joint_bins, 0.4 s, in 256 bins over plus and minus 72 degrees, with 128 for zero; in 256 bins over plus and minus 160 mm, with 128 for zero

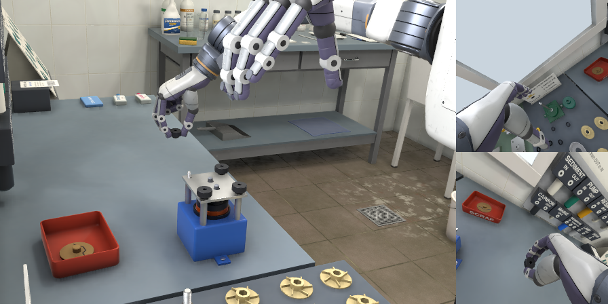R joints 105 79 -115 117 -127 61 -113, 517 -398 149, 0 0 -100, 96 -29 0, 16, tips 15 31 124, 23 63 125, 6 62 125, -10 42 57, -22 42 51. L joints 103 35 -72 100 71 -97 62, 572 116 391, 0 0 -100, -100 0 0, 96, tips 15 12 123, 21 -106 124, 4 -106 125, -13 -107 122, -28 -104 102. Torso joints 739. Base. Camera 819 528 505, -39 -84 -38, -92 39 6

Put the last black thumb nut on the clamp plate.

133 111 126 131 134 126 128 5 128 128 128 128 128 128 128 128 128 127 129 127 128 128 128 128 128 128 128 128 128 128 255 128 128 128 128 128 128 128 128 128 128 128 128 128 128 128 128 128 128 128
